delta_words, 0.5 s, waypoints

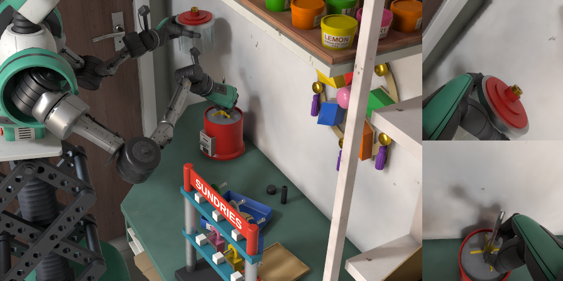R 37 989 1602, -1 91 42, 100 -1 4, 7, tips 16 31 124, 16 60 125, 6 45 62, -10 42 56, -22 42 51. L -55 791 1760, 98 11 19, 19 0 -98, 96, tips 14 15 122, 20 -111 120, 3 -109 125, -13 -109 121, -29 -103 103. Base. Camera 1147, 0 57 82, 100 0 0

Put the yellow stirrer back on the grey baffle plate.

R left 1 near 1 open 7t500494500i500506500m500500501r500499501l500500500 L left 1 up 1 near 1 tipaway 0 close 1t499472505i500505502m503514502r501507502l501501500 B500500500
